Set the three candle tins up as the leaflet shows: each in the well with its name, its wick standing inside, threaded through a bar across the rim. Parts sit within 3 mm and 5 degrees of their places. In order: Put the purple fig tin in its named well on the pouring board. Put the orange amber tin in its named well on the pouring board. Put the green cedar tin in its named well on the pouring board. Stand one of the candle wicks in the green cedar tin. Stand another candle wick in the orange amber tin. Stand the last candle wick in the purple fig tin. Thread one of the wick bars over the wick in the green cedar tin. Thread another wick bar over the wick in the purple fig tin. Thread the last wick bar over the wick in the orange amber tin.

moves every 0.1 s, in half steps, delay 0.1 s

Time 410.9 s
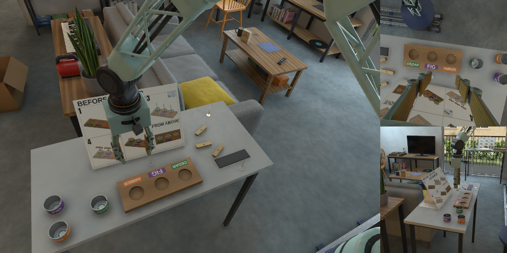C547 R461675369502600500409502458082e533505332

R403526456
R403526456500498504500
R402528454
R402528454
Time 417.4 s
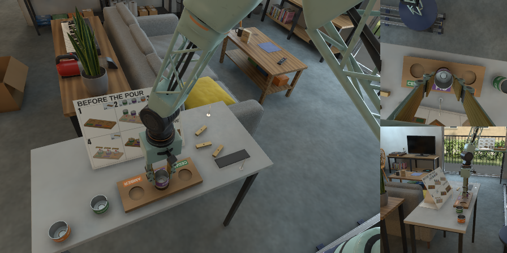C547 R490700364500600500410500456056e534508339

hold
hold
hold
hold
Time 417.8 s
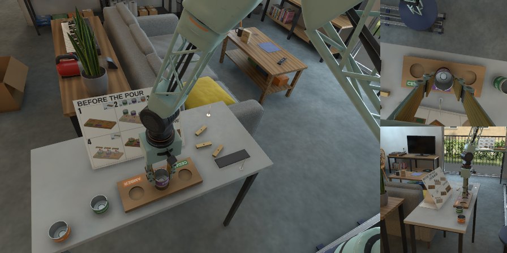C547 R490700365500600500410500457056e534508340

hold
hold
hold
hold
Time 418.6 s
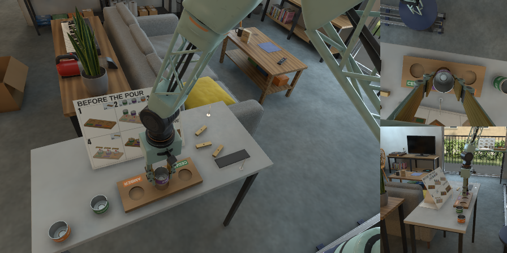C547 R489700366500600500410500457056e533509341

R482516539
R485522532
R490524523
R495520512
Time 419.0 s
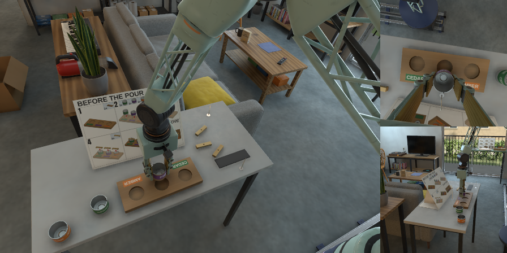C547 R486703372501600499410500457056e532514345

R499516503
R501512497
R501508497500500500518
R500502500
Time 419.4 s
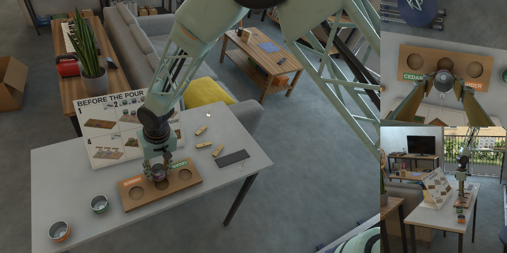C547 R486707373500600500410500457056e530517346

hold
hold
hold
hold
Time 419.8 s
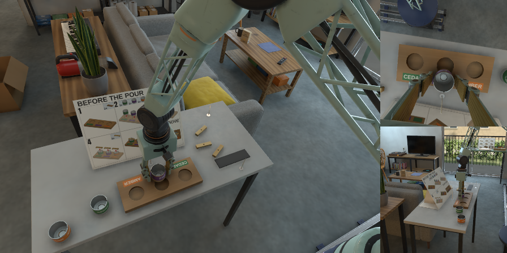C547 R486707373500600500410500457074e530517346

R500498500
R500490500
R500480500
R500476500
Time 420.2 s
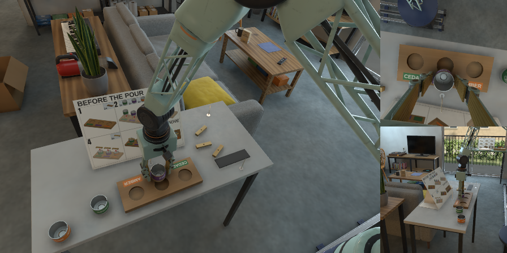C547 R486706373500600500410500457074e531516346

R500480500
R500490500
R500496500
hold
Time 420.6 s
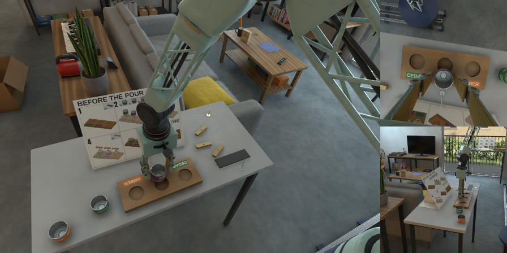C547 R486703373500600500410500457074e533513345

hold
R500500500500500500460
R500500500500500500460
R500500500500500500460
R500500500500500500460
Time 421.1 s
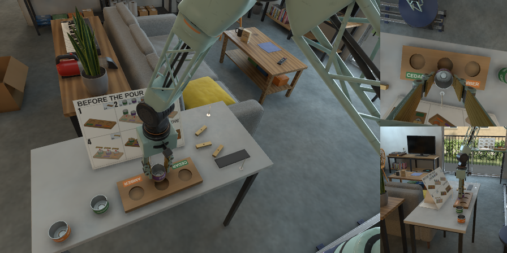C547 R486703373500600500410500457056e533513345

R500500500500500500490
R500500500500500500490
R500496500500500500490
R498488501
R502482495
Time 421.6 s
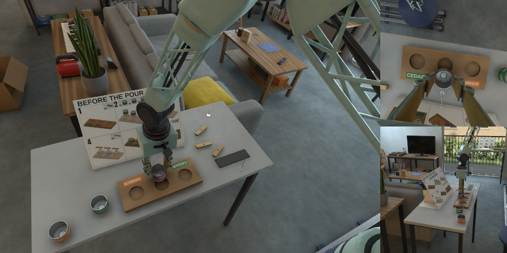C547 R486702373500600500410500457056e533513345

R508484485
R514490475
R516496467
R516500467
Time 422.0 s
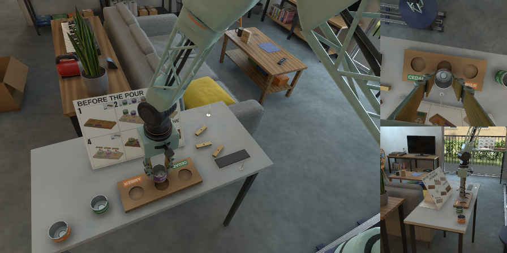C547 R488699369500600500410500457056e534509342

R514502475
R508502485
R504500491
hold
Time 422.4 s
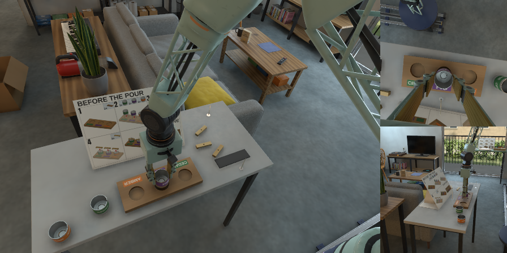C547 R490699365500600500410500457056e534508340

hold
R500502500
hold
hold
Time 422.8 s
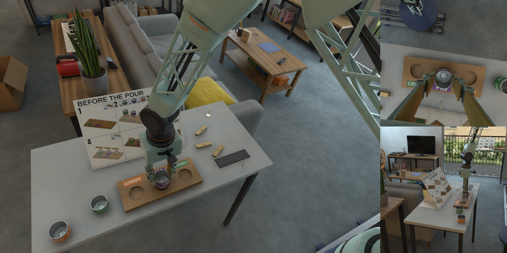C547 R490700365500600500410500457056e534508340

R500506500
R502514499
R502520499
R499520498
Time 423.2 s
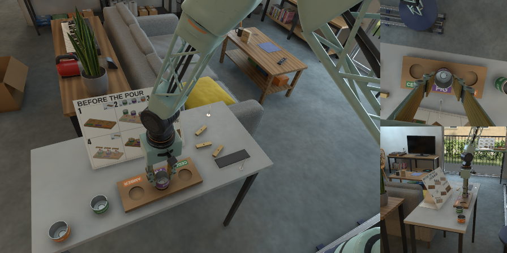C547 R490702365500600500410500457056e533509340

R500518500
R500516500
hold
hold
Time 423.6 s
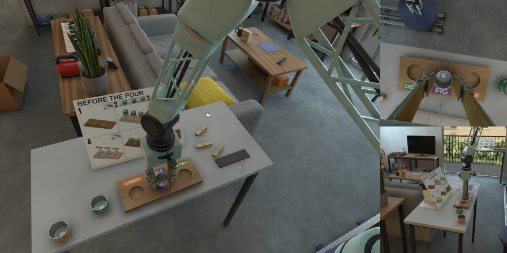C547 R490705364500600500410500457056e531512341

R500502500
hold
R500502500500500500518
hold
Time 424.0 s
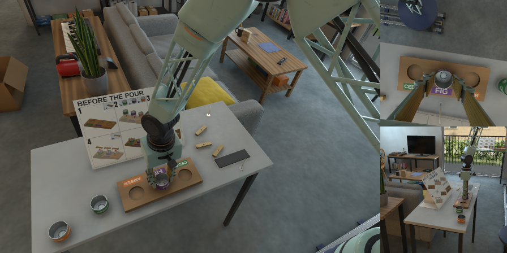C547 R490705364500600500410500457056e531512341

hold
hold
hold
hold
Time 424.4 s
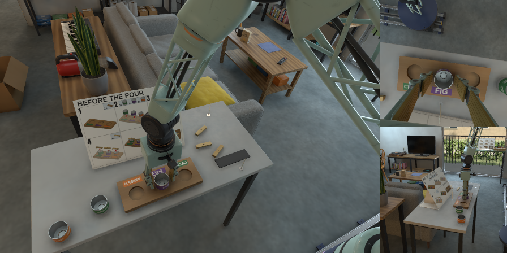C547 R490705364500600500410500457074e531513341

R500498500
R500488500
R500474500
R496450497
R490432494500500500508
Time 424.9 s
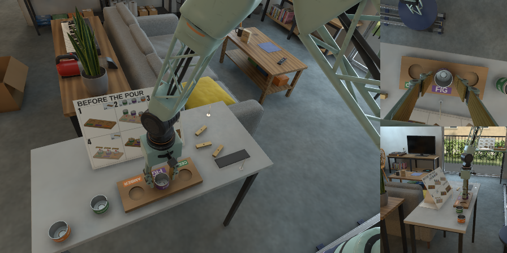C547 R490702364500600500410500457074e532510341

R467430481
R444444466
R423468452
R413484446
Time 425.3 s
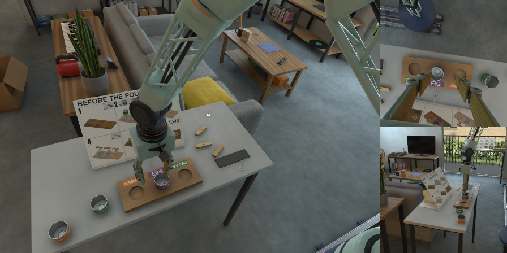C547 R480688358500600500410500457082e535502331

R408500445
R406508445
R408510445
R409508444
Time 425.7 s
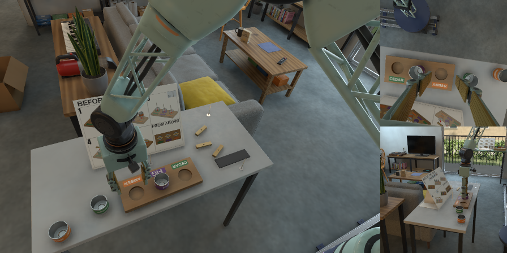C547 R460688347501600500410501457082e525509322

R409510444
R408508445
R408510445
R407510443
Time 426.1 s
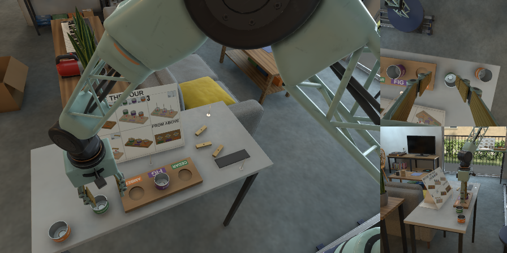C547 R441690335502600500410502457082e516517313

R408510445
R408510445
R408512445
R410516445
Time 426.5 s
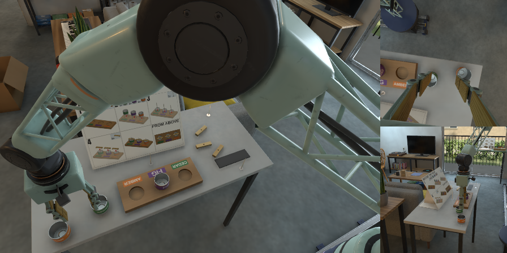C547 R422692323502600500410502457082e507529305

R420522451
R435524462
R461528477
R486526491
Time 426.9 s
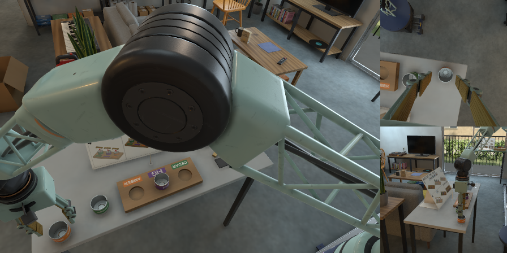C547 R409696315502600500410502457082e501539300

R498516501
hold
R499502503
hold
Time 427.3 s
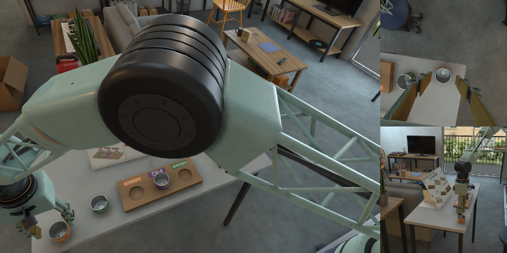C547 R408699315500600500410500457082e499541300

hold
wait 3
R502500499
hold
hold
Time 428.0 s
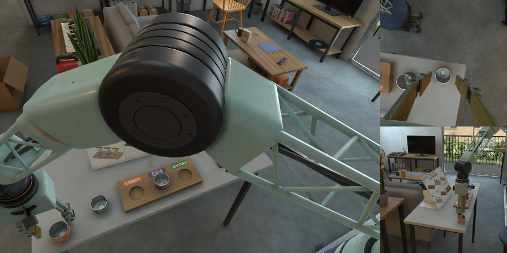C547 R408699315500600500410500457082e500541300

hold
R503508501
R506518499
R504532500
R502540499
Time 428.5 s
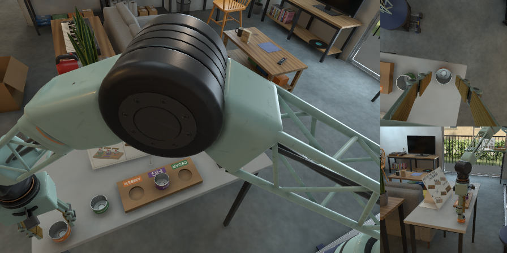C547 R409701315500600500410500457082e499542300

R500536500
R500524500
R500510500
R500508500
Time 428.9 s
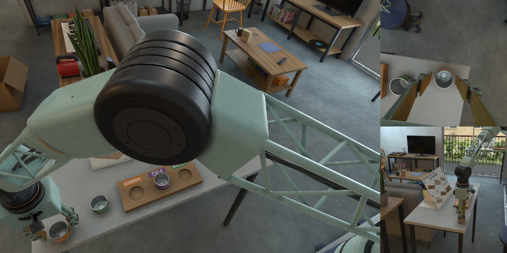C547 R409707315500600500410500457082e497546301

hold
hold
R500498500500500500460
R500500500500500500460
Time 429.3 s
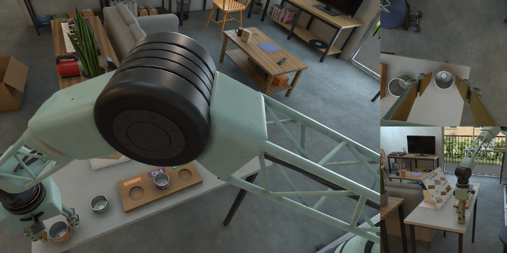C547 R409708315500600500410500457082e497546301

R500500500500500500460
R500500500500500500460
R500500500500500500460
R500500500500500500490
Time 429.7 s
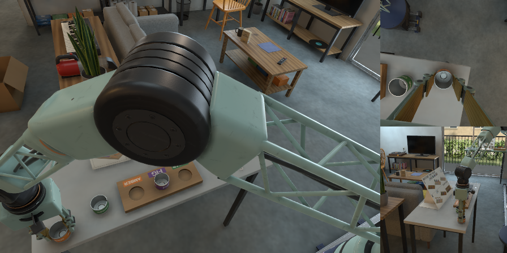C547 R409708315500600500410500457056e497546301

R500498500500500500490
R500486500500500500490
R501470502
R510442506
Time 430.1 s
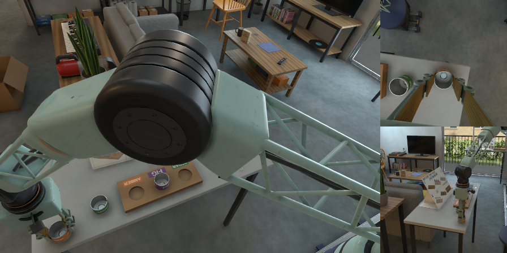C547 R409705315500600500410500457056e498544301

R522422516
R548422531
R570442547
R587468558
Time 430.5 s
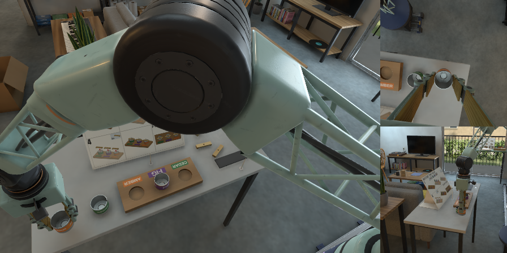C547 R416692319498600500410499457056e504533302

R596488563
R598504566
R598508566
R597506564
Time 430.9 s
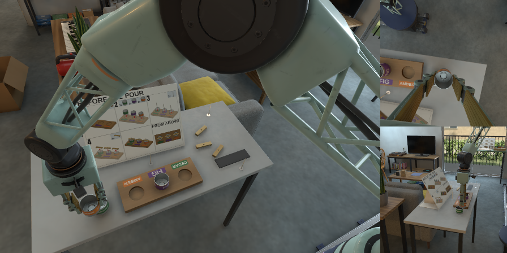C547 R438690334498600500410498457056e516518313

R597508564
R597512564
R594516563
R580522553
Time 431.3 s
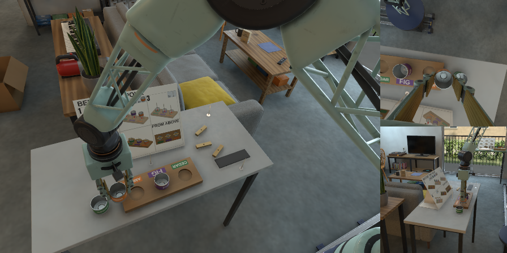C547 R456692346498600499410498456056e522513321

R560528541
R532534522
R511532508
R500520500
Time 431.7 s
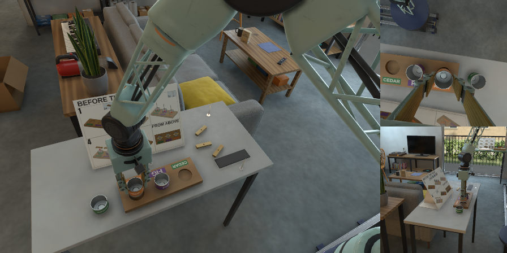C547 R467699353500600499410499457056e524514329

R500508500
hold
hold
hold
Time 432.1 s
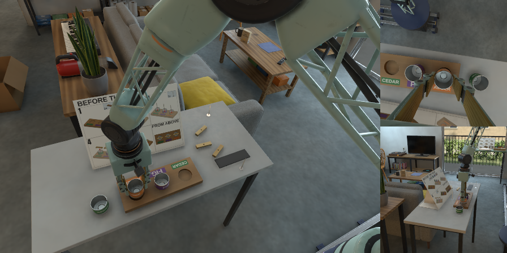C547 R467700353500600500410500457056e524514329

hold
R499508498
R499514498
R499520498
R500520500
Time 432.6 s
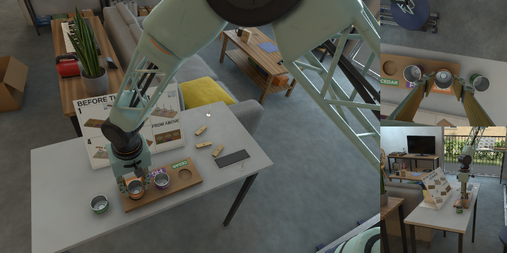C547 R467702353500600500410500457056e522516329

R500518500
R500514500
R500508500
hold
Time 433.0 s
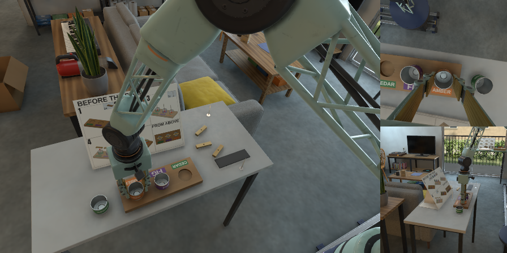C547 R467705353500600500410500457056e521518330

hold
R502502499500500500518
hold
hold
hold
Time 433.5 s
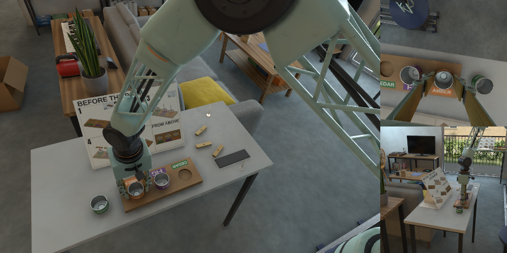C547 R467705353500600500410500457068e521518330

hold
hold
R498494501
R500484500
R500468500
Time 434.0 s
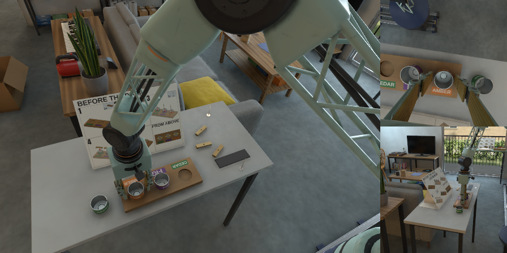C547 R467704353500600500410500457074e521517330

R496452497
R479448491500500500508
R454456481
R429470472
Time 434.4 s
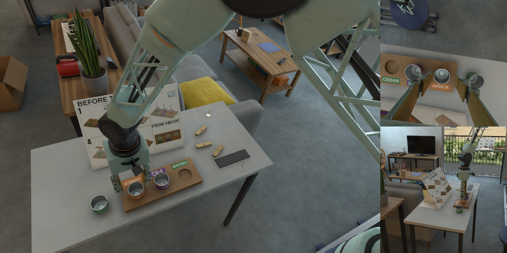C547 R462694351499600500410499457083e524512326

R414480466
R408490462
R407498461
R419512466
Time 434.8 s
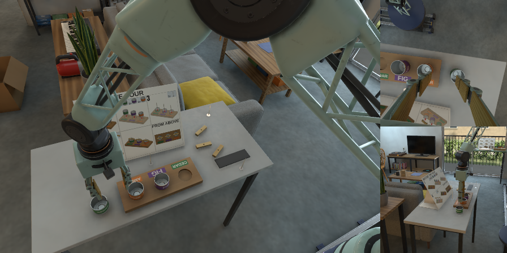C547 R444691343501600500410501457082e517518319

R438530476
R463538486
R483534493
R497522499
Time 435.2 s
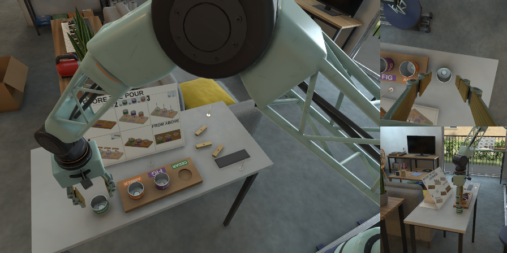C547 R435697340502600500410502457082e511527317

R501510502
hold
hold
hold
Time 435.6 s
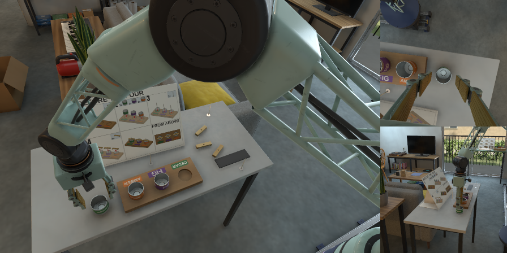C547 R435699340500600500410500457083e511527317

hold
R502508499
R504518498
R502532499
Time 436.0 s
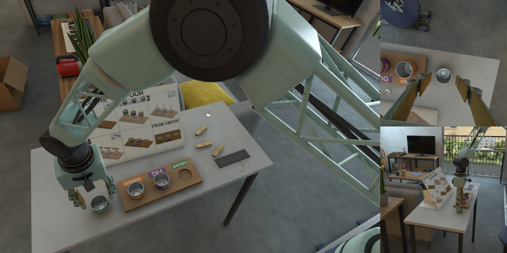C547 R435700340500600500410500457082e510528317

R500538500
R500536500
R500524500
R500512500
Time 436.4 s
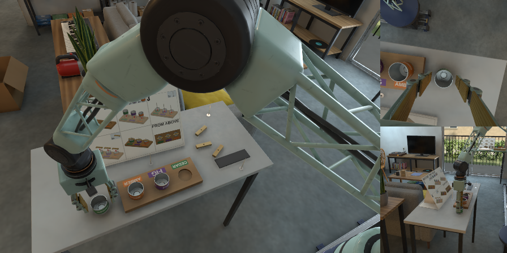C547 R435707340500600500410500457083e508532318

R500506500
hold
hold
R502500499500500500460
R500500500500500500460
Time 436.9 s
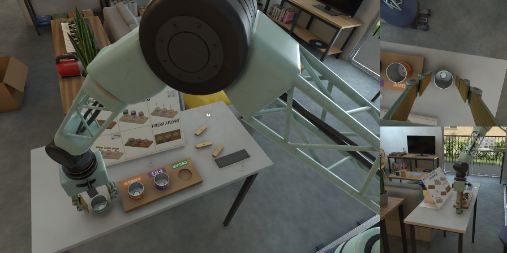C547 R435708340500600500410500457083e508533318

R500500500500500500460
hold
R500500500500500500460
R500500500500500500460
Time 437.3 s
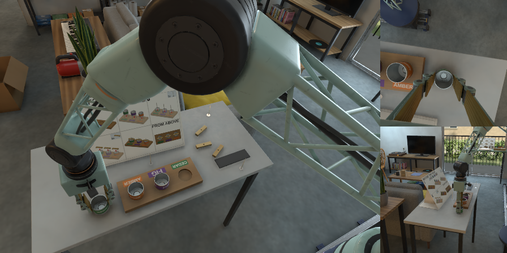C547 R435708340500600500410500457057e508533318

R500502500500500500490
R500500500500500500490
R500498500500500500490
R500488500
R502472499
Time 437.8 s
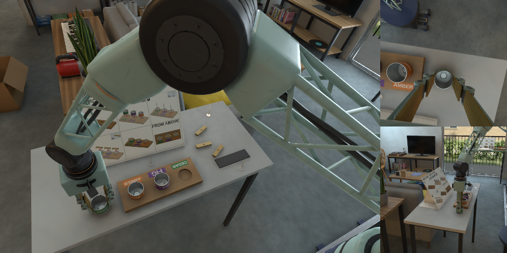C547 R435707340500600500410500457056e508532318

R509444504
R519422510
R545418521
R570430531
